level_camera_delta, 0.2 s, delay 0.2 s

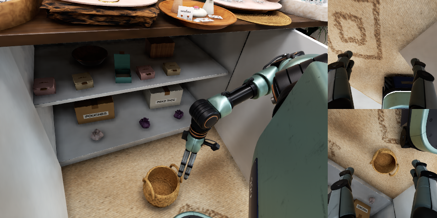R 168 620 426, 0 100 0, -34 0 -94, 126, tips 0 -75 146, 12 74 147, -12 74 147. L -326 660 -5, 0 100 0, 34 0 94, 126, tips 0 75 145, 12 -74 147, -12 -74 147. Camera 977, 8 66 74, 99 -12 0

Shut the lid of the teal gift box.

R479489519509523506500i500500500 L500500500500500500500
